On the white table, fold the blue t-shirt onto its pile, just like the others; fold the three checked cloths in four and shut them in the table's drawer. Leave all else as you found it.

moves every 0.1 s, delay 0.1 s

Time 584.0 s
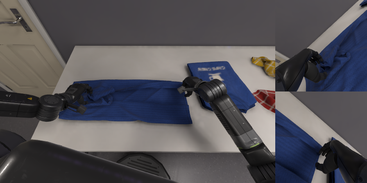C555 R565640347500599511501489599033t515523624i521571625m504571625r488572622l473573609e601613249 L436636335506597525480526406039t515480625i521426625m504426626r488426622l472423609e373544281 E515554

R515473494496500500500 L477475506494498502500
R516473494496500500500 L475473507494498502500
R515471494496500501500 L475473506494499501500
R516472494496500500500 L474473507494499501500e518456489
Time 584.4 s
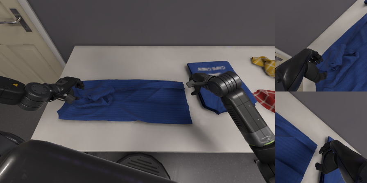C555 R570630344500600506501494600034t515522624i521571625m504571625r488572622l473573609e605608251 L427627337504598517481518403040t515481625i521426625m504426626r488426622l472423609e379521283 E515554

R516471494496500500500 L475473506494499502500
R513478495497500500500 L481478505495499502500
R507488498 L491488502
hold
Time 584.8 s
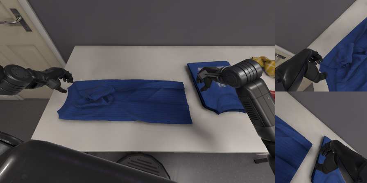C555 R576619341500600501501499600034t515522624i521571625m504571625r488572622l473573609e610603253 L417616339502600510482510402040t515481625i521426625m504426626r488425622l472423609e386505278 E515554

R500500500
L501500500500500500500
L501499500
hold
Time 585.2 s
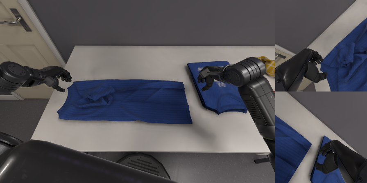C555 R577618341500600500501500600034t515522624i521571625m504571625r488572622l473573609e610602253 L416616339502600509482509402040t515481625i521426625m504426626r488425622l472423609e386504277 E515554

B499499502
B498496508
B496491516
B493486526
